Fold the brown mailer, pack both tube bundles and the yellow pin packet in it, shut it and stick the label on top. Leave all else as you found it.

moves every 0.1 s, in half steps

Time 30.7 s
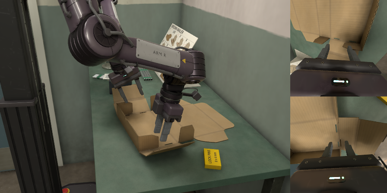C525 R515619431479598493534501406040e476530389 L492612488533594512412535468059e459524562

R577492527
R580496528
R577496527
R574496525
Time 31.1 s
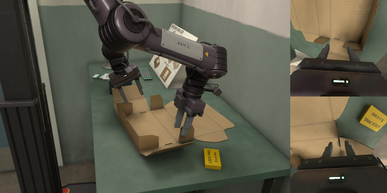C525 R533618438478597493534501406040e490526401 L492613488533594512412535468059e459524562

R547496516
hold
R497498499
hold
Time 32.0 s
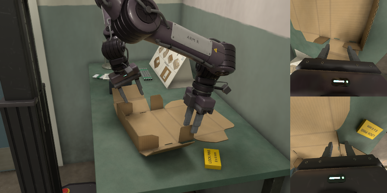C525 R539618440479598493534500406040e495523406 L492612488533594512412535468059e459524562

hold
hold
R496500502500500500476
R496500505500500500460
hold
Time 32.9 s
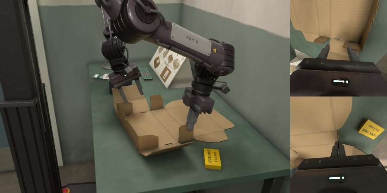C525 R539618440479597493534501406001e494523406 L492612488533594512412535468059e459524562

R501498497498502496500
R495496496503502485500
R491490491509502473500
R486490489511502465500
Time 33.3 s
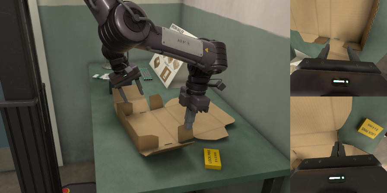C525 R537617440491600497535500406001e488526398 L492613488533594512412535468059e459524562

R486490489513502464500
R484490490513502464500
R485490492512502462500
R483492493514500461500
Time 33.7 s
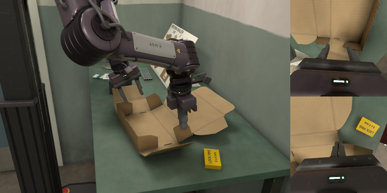C525 R534615438517598505534499406002e474527379 L492612488533594512412535468059e459524562

R481492494515500463500
R481494494515500463500
R479496495516500465500
R478498493516500465500
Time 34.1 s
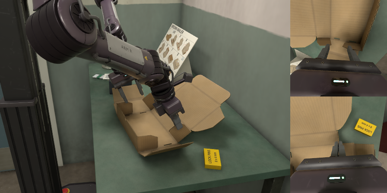C525 R530615437542590515534500406001e465521364 L492612488533594512412535468059e459524562

R478500493514500466500
R479500495514500466500
R479502495514498466500
R482506496509498478500
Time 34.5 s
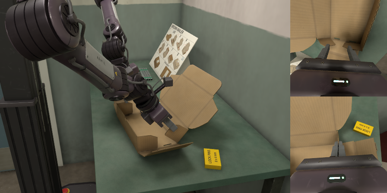C525 R526615435562575522534500406001e459519361 L492613488533594512412535468059e459524562

R487510496
R485516497
R477522494
R466530491e497504504
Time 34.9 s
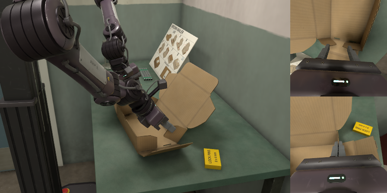C525 R524615435566571524534500406001e457520361 L492612488533594512412535468059e459524562

R458538488497500508500
R455546487
R458548488 L491510500501502502500
R471538492 L493512499497502511500
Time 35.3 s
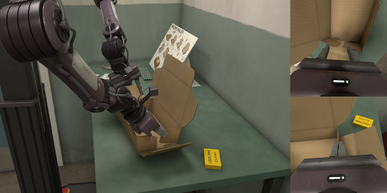C525 R518620432567571523533500406002e455521362 L492613488532594511411534469059e459524562

R484526495 L495516498491500522500
L496518500490500528500
L496518500491500530500
R490506498 L495518503491498530500
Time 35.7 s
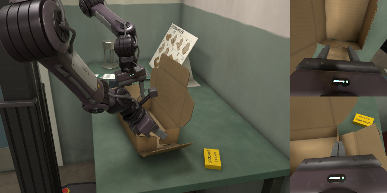C525 R518621432566571523533500406001e455521362 L492614488514599505407515467059e444531556

R490496498496498509516 L495516503490498528500
R491494500 L492512502493500517500
hold
L491514505499500503500
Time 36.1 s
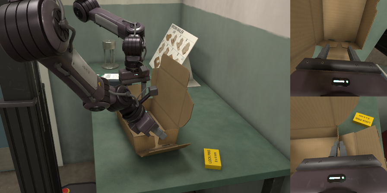C525 R517620432564574523534500406014e455520361 L492615487501600500406501467060e440535549

R497498504
L492514506
R500494500
R495460494
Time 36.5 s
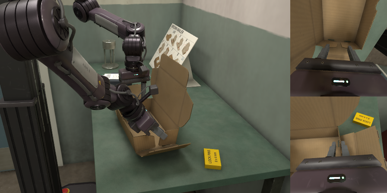C525 R517619432563574523534500406017e455519360 L492615487501600500406501467060e440535548

R489426488501500502534
R492436477496500513500
R502464465491500525500
R514482457489500531500
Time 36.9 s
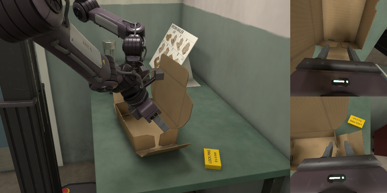C525 R516607427556581520534500406037e456509351 L492615487501600500406501466060e440535548

R517490451488500533500
R515492447487500536500
R514490445487500536500e535478493
R514490445486500534500
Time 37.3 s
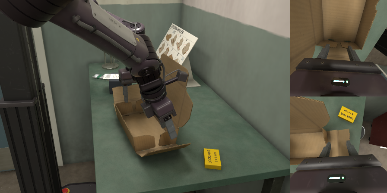C525 R520605414530595511534500406051e462501347 L492615487501600500406501466060e439535548

R514490445486500534500
R512494449487500536500
R513498451487500536500
R514518450490502528500
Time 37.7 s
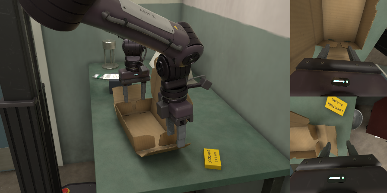C525 R523604402506600502534500406051e470503351 L492615487501600500406501466060e439535548

R516542449493502517500
R515568451497500508500
R514580457
R507554474
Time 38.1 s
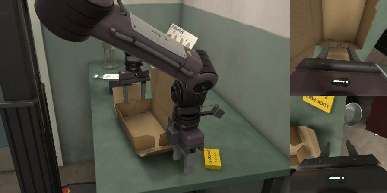C525 R526617392500600500534500406051e473508356 L492615487501600500406501466060e439535548

R501518493
hold
R499498503
hold
hold
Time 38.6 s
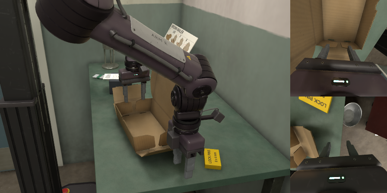C525 R527620391500600500534500406051e474509357 L492615487501600500406501466060e439535548

hold
R502498504
hold
hold
hold
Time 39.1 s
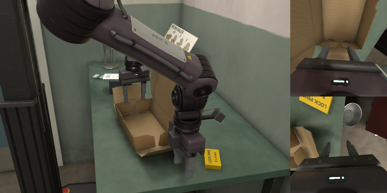C525 R527620391500600500534500406051e474509357 L492615487501600500406501466060e439535548

R491488518
R484474535
R478454552
R475438565
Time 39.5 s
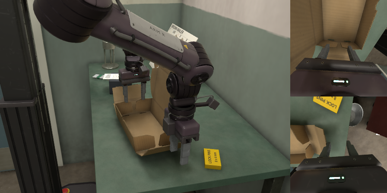C525 R524612399501600500534500406051e473509356 L492615487501600500406501466060e439535548

R471440574
R470454581e515510517
R469470584
R471486583
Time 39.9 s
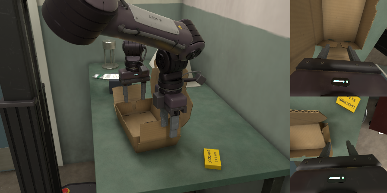C525 R518603417501600500534500406051e475510358 L492615487501600500406501466060e439535548

R474502585503500489500
R481514584509500478500
R486524568512500471500
R495530547511500469500
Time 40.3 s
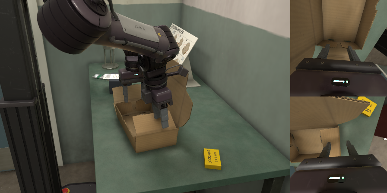C525 R515606431514599505534500406051e472515361 L492615487501600500406501466060e439535548

R503534532511500469500
R508538523511500469500
R511540512511500469500
R515540503511500469486
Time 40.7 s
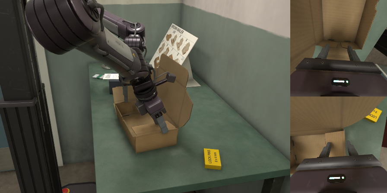C525 R516615437536593513534500406051e468515359 L492615487501600500406501466060e439535548

R517538498511500469500
R516536496511500469472
R518530495511500469500
R514526497510500472490e494522523
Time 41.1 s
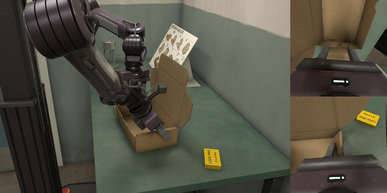C525 R519621435558579521533500406026e466518362 L492615487501600500406501466059e440535548

R509518500507500483490e500516518
R507512496502500495490
R508508494500500500490
R507506492498500501500
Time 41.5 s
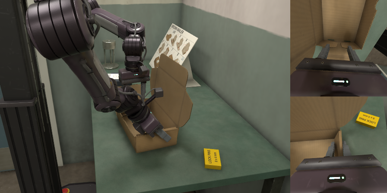C525 R520623434562575523534501406020e466519363 L492615487501600499406501466059e440535548

R505504493497500499476
hold
hold
hold
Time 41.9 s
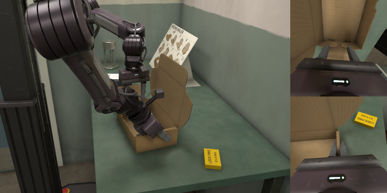C525 R521623433562575522534500406009e466519363 L492615487501600500406501467059e440535548

hold
hold
L489478510501494502476
L488450515501488502500
L492452520499478498500e458508476
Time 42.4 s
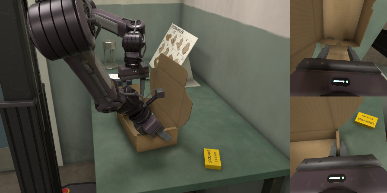C525 R521623434562575522534500406008e466519363 L491611488500600500407500464060e435536545

L490476523500468500500e466502486
L491490525500462500500e467498492
L491494525500462500500
L490494528502462499500
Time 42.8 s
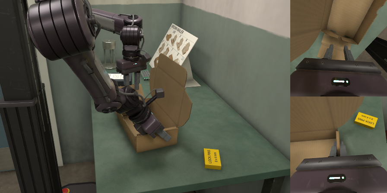C525 R521623434562575522533500406008e466519363 L489606494500600500420500440035e427536543

L489494526502462499500
L489496526500462500500
L488496524500462500500
L488494524500462500500
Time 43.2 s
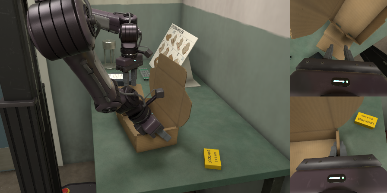C525 R521623434562575522533500406008e466519363 L487605499500600500441500419035e419535543

L489494526500462500500
L491496525500462500500
L490496523500462500500
L488496524500464500500
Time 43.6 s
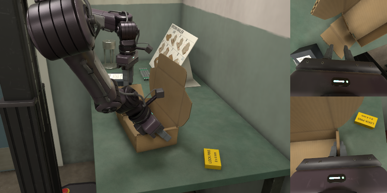C525 R521623434562575522533500406008e466519363 L485604504500600500467500406035e412534541

L489496526500464500500
L489494526500462500500
L490494523502462499500
L490496523502462499500
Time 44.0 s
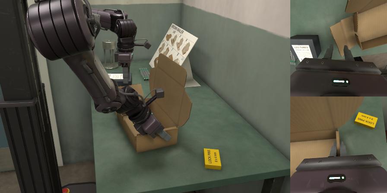C525 R521623434562575522533500406008e466519363 L483603510500600500495500400035e406532539

L491498525500462500500
L490502523500462500500
L489506522499464498500
L488520529499470498500
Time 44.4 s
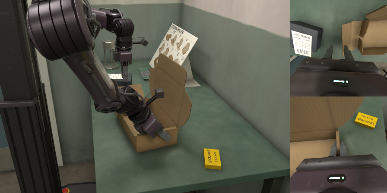C525 R521623434562575522533500406008e466519363 L481603515500600500524500403035e400530538

L485538537500478500500e499488541
L485566540e514486565
L486580539500498500517e521488566
L491548522
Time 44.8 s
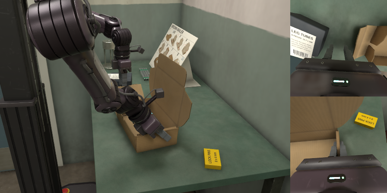C525 R521623434562575522533500406008e466519363 L478614522500600500534500406035e403527549

L500502496
L510462463
L518440439
L525440426
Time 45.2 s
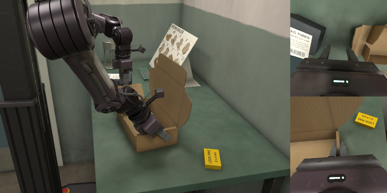C525 R521623434562575522533500406008e466519363 L480611517500600500534500406051e403529545

L527452421
L528468420
L531484421501500497500
L539500423504500487500
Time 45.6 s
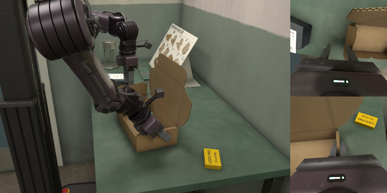C525 R521623434562575522534500406008e466519363 L486604501500600500533500406051e410534538

L546512429509500478500
L539524448509500473500
L528530467508500471500
L518534482508498471500
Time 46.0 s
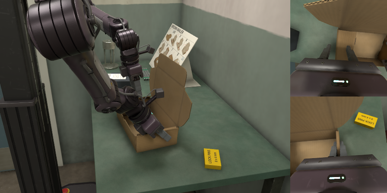C525 R521623434563575522533500406008e466519363 L495608487519598507533500406051e436532555

L514540488509498470500
L512542498511500469500
L512542505511502469486
L508540512510500472500
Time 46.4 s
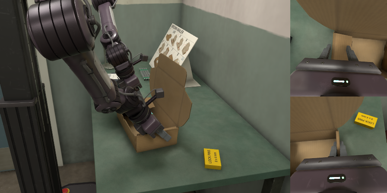C525 R521623434563575522533500406008e466519363 L499616486541590515534500406051e460527557

L506536512510500472472
L505532513512500471500
L504526516512500471460
L504514512506502481470
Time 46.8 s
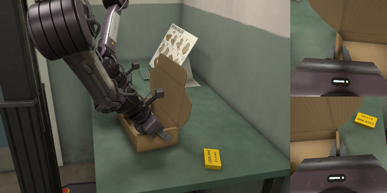C525 R521623433563575522533500406008e466519363 L500623490559577522534501406016e472525546

L501506502501502493500
R497502506 L500502500
L497502504
hold
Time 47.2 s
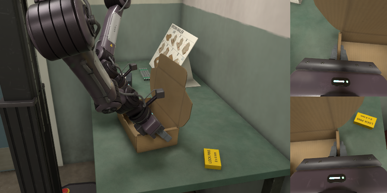C525 R521623433563575522533500406008e466519363 L501623490562576521533500406008e474525545

hold
R496502505499498503510 L497502504502498499510
R496504502498498501509 L497504504504498500509
R498506501493498499500 L496506505507498501500
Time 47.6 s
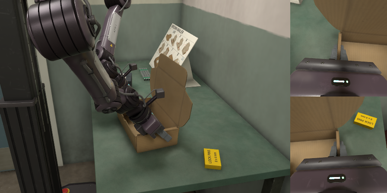C525 R521623433563575521533499406008e466519363 L501623491562576522533500406008e474525545

R499508498490498498500 L495508507508498503500
R503504496492500497500 L492506506508500503500
R502502495492500497500 L492504506508500503500
R501504493492500497500 L494504505508500503500
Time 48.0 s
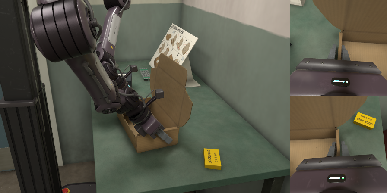C525 R521624433563575517534493406017e466521365 L500625492561575526533506406017e473526544

R500510496 L494510505
R499516498 L494518505
R499520498 L494522505
R501524497 L496526505
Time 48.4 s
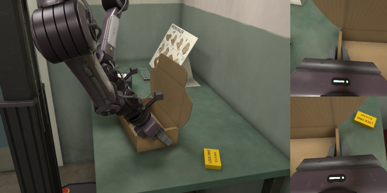C525 R521626433564575516534492406017e466522366 L500626492560575527533507406017e471527543

R501530497 L496532505
R501534497 L497534506
L497532508
hold
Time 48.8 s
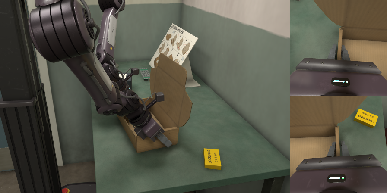C525 R521628433561577516534492406017e466522367 L500628491557578525533506406017e469527544

L500528509510500493500
R504528498 L500528509
hold
hold
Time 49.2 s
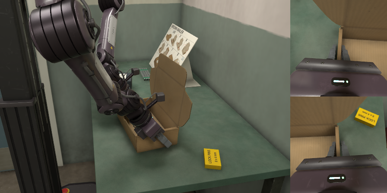C525 R521628433561578515534492406017e466522366 L500628491556579525533506406017e469528545

hold
hold
hold
hold
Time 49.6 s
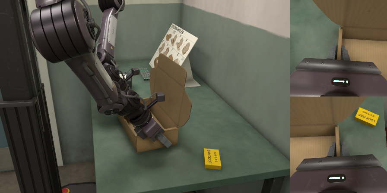C525 R521628433560578515534492406017e466522366 L500628491556579525533507406017e469528545

hold
R504524498
R506518499503500485500 L503526510511498486500
R509512500506500481500 L503524510512498480500
